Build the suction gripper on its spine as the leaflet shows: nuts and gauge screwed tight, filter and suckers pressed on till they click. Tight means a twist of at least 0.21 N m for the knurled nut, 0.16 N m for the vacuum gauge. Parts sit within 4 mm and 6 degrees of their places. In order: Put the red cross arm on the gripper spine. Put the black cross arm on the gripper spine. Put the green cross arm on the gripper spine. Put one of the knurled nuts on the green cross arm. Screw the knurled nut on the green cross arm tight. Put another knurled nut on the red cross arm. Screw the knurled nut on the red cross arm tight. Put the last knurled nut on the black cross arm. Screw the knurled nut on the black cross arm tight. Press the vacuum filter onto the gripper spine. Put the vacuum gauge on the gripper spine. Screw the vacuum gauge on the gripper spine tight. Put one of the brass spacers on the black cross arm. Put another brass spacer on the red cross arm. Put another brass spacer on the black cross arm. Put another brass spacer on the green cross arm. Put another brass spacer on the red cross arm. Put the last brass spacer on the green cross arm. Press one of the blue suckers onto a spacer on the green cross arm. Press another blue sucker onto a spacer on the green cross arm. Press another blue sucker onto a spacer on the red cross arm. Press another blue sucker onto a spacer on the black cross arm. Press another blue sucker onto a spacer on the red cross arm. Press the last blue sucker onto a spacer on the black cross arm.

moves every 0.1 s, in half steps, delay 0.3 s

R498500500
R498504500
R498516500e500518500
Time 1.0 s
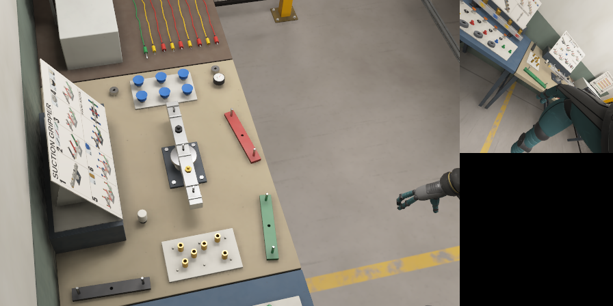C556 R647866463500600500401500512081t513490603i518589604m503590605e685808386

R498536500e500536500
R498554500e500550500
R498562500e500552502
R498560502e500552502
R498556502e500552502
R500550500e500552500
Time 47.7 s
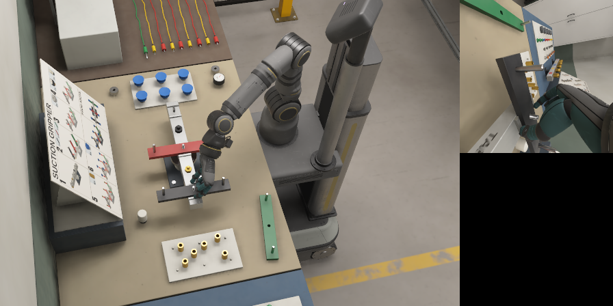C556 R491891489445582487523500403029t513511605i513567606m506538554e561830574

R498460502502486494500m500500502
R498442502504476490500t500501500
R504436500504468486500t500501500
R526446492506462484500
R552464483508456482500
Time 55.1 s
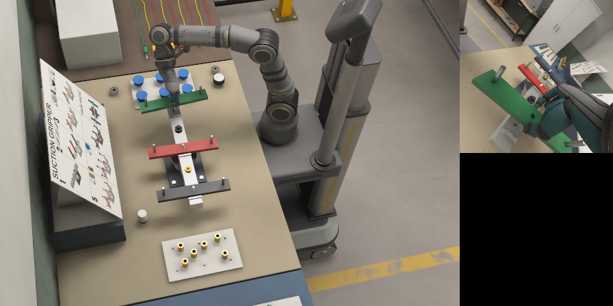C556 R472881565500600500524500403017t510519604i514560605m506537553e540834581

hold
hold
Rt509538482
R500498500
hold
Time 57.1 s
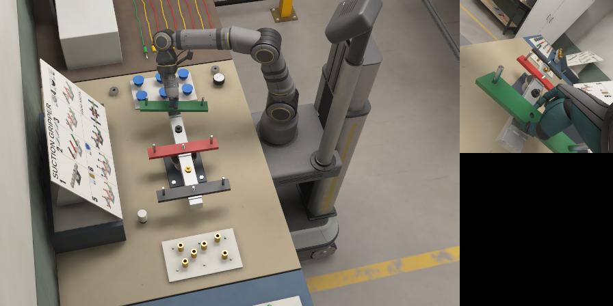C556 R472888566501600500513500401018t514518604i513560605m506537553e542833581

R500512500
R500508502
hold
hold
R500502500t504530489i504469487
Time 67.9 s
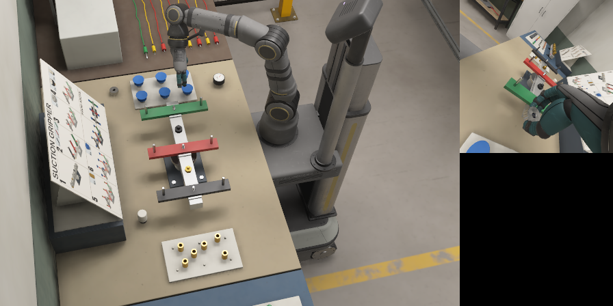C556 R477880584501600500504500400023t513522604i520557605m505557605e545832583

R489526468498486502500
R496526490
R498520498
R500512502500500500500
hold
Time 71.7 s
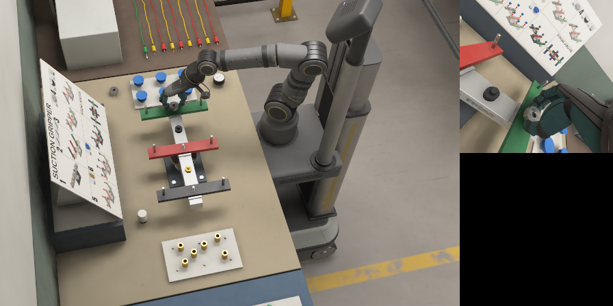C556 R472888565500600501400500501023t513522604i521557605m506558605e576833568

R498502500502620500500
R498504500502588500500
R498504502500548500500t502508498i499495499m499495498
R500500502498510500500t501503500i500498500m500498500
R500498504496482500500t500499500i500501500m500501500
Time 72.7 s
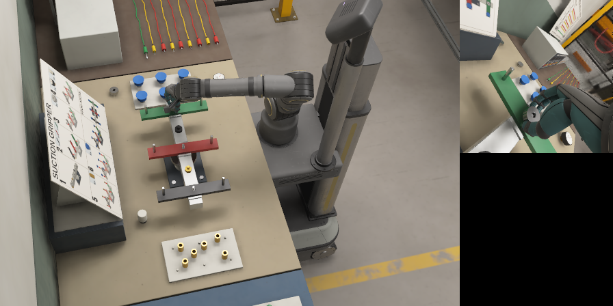C556 R471888565500600500448500585026t514520604i521558605m506559605e566838548

R498502502500368500500t499498500i500502500
R498502502500368500500t499499500m500501500
R498500502500368500500t499499500i499501500
R498500502498368500500
R496498502498368502500
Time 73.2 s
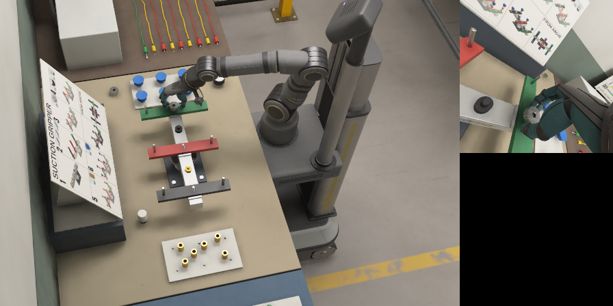C556 R472888565501600500400501509033t513516604i521562605m506563605e575833567

R496498502498368502500
R496498500498368502500
R498498500498366500500
R498498500498366498500
R500498502498368498500
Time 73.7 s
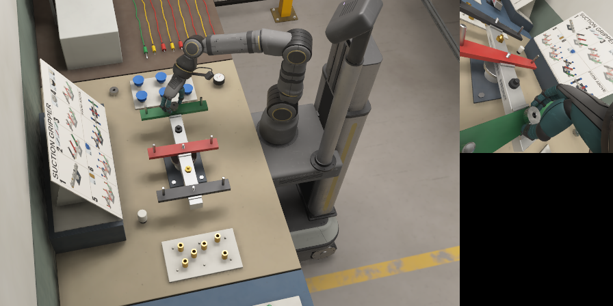C556 R472888565500600501437501422035t513516604i520563605m506563605e562830579

R500500502498368498500t500502500i500498500m500498500
R500500502500368498500t500505500i500496500m500496500
R500500502500376498500i500496500m500496500e418540499
R500498502500412498500t500504500i500496500m500496500
R500498502t500499500i500496500m500496500
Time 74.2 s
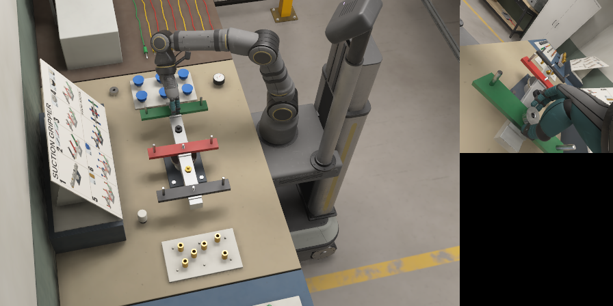C556 R471888565500600500530500405034t513516604i520563605m506563605e538834580

R500498500500486500500i500496500m500496500
Rt500502500i500499500m499500500
Rt500508499i500498499m500499499
R498500502500508500500t501512498i499496499m500496499
R500500502500544500500t501512497i499495498m500495498
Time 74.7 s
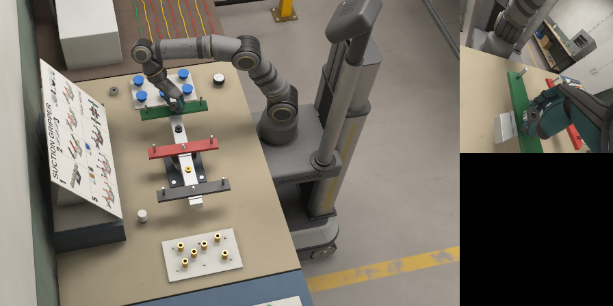C556 R472888565500600500578500437027t513518604i520557605m506557605e527840580

R500498500500586500500t501512497i499493498m500494498
R500498500500618500500t501509498i500494499m499495499
R500498500500630500500t502508498i500495499m500496499
R500498500500634500500t502510498
R500498502500634500500t502512498i499494499m500495499
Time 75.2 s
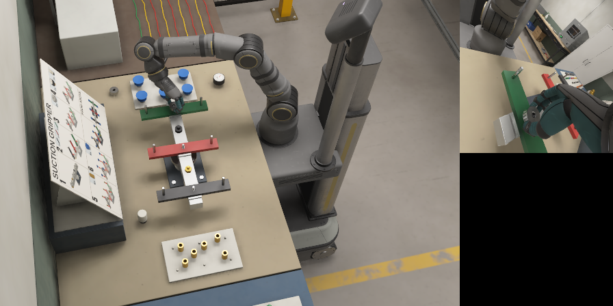C556 R471888565500600500563500422024t512521604i520557605m506557605e530838581

R500498502500634500500t502513497m499495498
R500498502500634500500
R500500500500634502500t503512497
R500500500500634502500
R500498500500632502500
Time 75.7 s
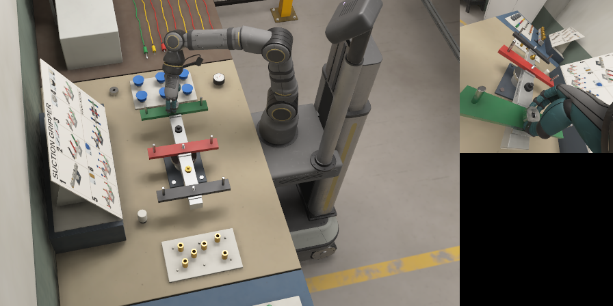C556 R471888566501600501470501405024t512521604i520557605m505557605e552831580

R500498500502632502500
R500498500502632502500e541514425
R500498500502634502500
R500500500502634500500
R498500500502634500500e465516417
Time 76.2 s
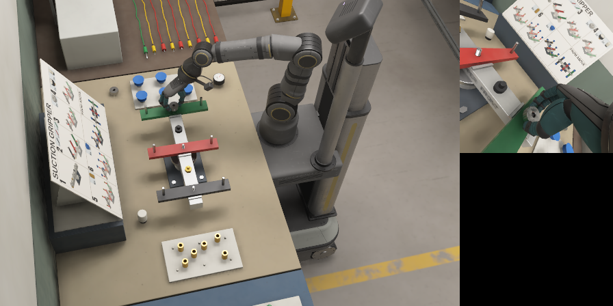C556 R472888566501600499404501474023t512521604i520557606m505557605e573831574

R498498500504634500500
R498498500504628500500e425514437
R498498500502594500500
R498500500502552500500t501508498i499494498m500496499
R498500500500512500500t501503500i500498500m500499500
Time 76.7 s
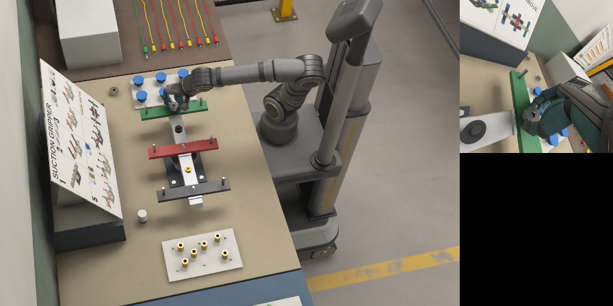C556 R472888566500600499425501566023t513521604i520558606m505557605e571834557

R498498500500482500500t501500500i500501500m500501500
R500498500500442500500t501499500i500502500m500501500
R500500500500404500500t500499500i500502500m500502500
R500500502500380498500t500498500i500503500m500503500
R500500502500372498500t500496500i500505500m500505500
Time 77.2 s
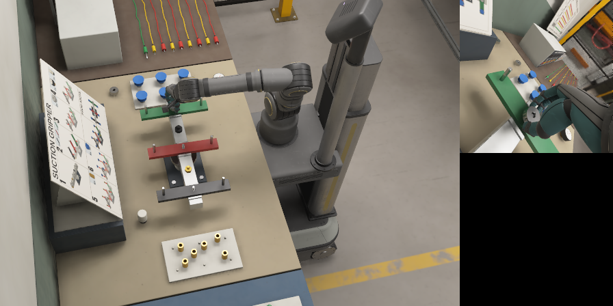C556 R471888565500600500452500588026t513520605i520559606m505558605e565835553

R498500502500370500500t500496500m500505500
R498500502498368500500i500502500m501502500
R498502504498368500500
R498500504498368500500
R496500502498368502500
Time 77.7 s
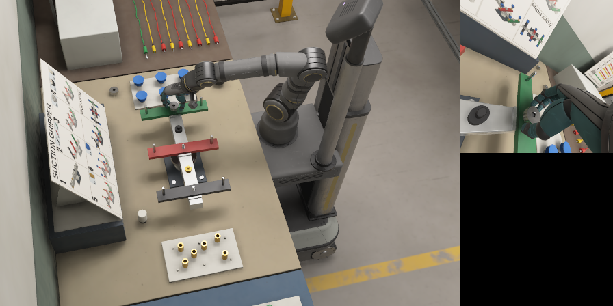C556 R472888565501600500402501519035t513516604i520564606m505564605e575832569

R496498500498368502500
R496498500498368502500
R498498500498368500500
R498498502498366500500
R498498502498366498500
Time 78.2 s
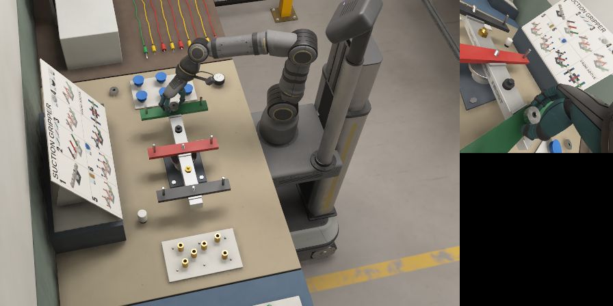C556 R472889565501600501423501436036t513515604i520564606m506563605e567830579

R500498502498366498500
R500500500500368498500t500503500i500496500m500497500e392536502
R500500500500368498500t500506500i500494500m500495500
R500500502500376498500i500494500m500495500
R500498502498412498500t500505500i500494500m500495500
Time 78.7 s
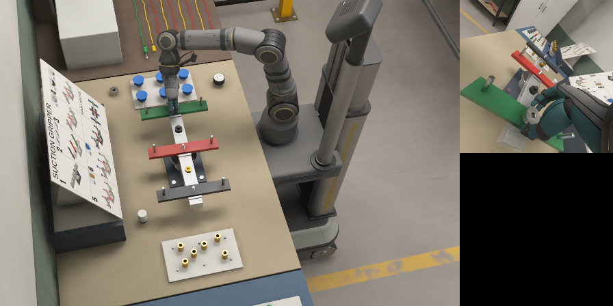C556 R471888565500600501511501401036t513515604i520564606m506563605e542833579

Rt500499500i500494500m500495500
Rt500502499i499498499m500499499
Rt500508498i499497499m500498499
Rt500513497i499495498m500497498
R500498500500506500500t500513497i499494498m499496498
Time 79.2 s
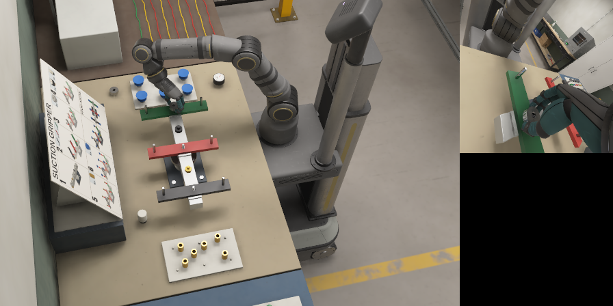C556 R471888565500600500577500436026t513519605i521557606m506558606e527839579

R500498500502544500500i499493498m499495498
R500498500502586500500
R500498500500618500500t500512497
R500498500498630500500i499494499m500495499
R498498500498634500500
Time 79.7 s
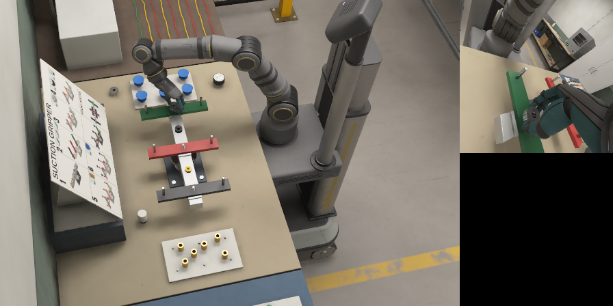C556 R472889566500600500574500432024t513521604i520556605m505557605e528839579

R498498500500634500500
R498498500500634500500
R500498500500632500500
R500498502500632500500
R500498502500632502500
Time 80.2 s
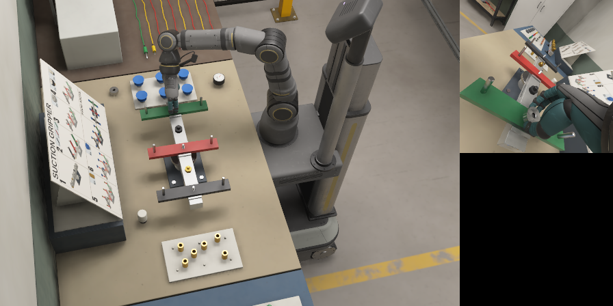C556 R472889565501600500489500401023t512521604i520556605m505557605e547831580

R498498502502634502500
R498498502502634502500
R498498500502634500500t503511498i499493498
R498498500502634502500e515514420
R498500502502634500500
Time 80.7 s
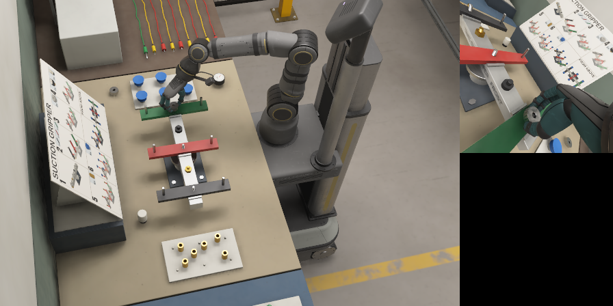C556 R472889565501600500407501464023t511522604i520557606m505558605e573831575

R498500502502634500500
R498500502502632500500e435502455
R498500502504626500500
R498498502502594500500e424492507
R500498502500554502500t502509498i499494499
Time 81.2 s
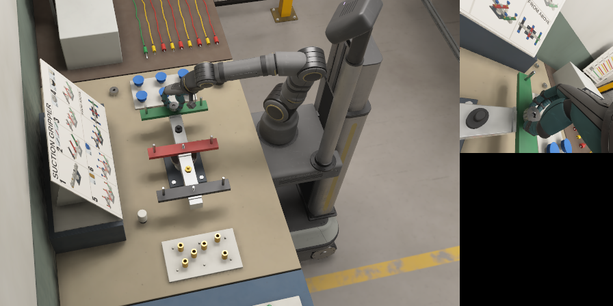C556 R472889565501600499413501550023t512522604i521557606m505558605e573833563

R500498502500514500500t501504499i499498499m500498499
R500498502500486500500t500500499i500501500m500501500
R500500502500446498500t500499500i500502500m500502500
R500500502500410500500t500499500i500502500m500502500
R500498502500382500500t500498500i500502500m500503500
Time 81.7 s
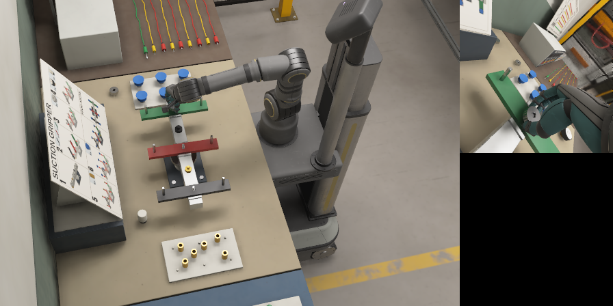C556 R472889565500600500458500591024t512521604i521557606m505557605e561832562

R498496502498372500500t500496500i500506500m500505500
R498496502498368500500t500496500m500504500
R498498504498368500500i499503500
R498500504500368502500
R498500504500370502500
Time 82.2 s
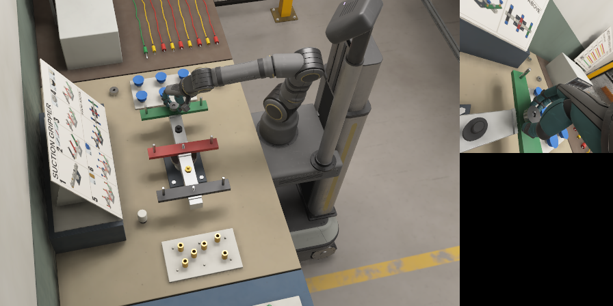C556 R472889565501600500412501548031t512518604i521561606m505562605e573832564

R496502502498368502500
R496500502498368500500
R496500500498366500500
R498498500498366500500
R498500500498366500500
